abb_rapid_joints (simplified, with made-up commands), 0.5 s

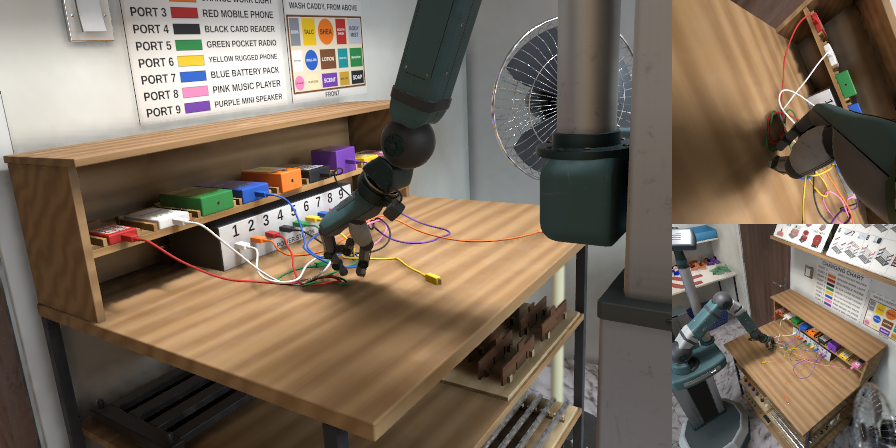R joints -89 48 110 -17 -24, 68 567 808, 25 8 -97, -31 95 0, 5, tips 15 32 125, 16 61 126, 6 44 74. Torso joints 645. Base. Camera -647 7 1117, 75 61 -25, 61 -79 -8
MoveAbsJ [-89.2,48.2,109.5,-17.1,-24.1], v10, fine, tool0;
g_MoveTo 5.2;
Set_thumb [15.4,32.1,124.6];
Set_index [15.8,60.8,125.6];
Set_middle [6.3,43.7,74.3];
Set_torso [645.4];
Set_base [0.0,0.0,0.0];

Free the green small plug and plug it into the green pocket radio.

MoveAbsJ [-89.3,49.8,109.7,-19.0,-24.0], v30, fine, tool0;
g_MoveTo 5.3;
Set_thumb [15.5,31.8,124.7];
Set_index [15.8,61.0,125.7];
Set_middle [6.0,43.8,74.5];
Set_base [0.1,0.0,0.0];
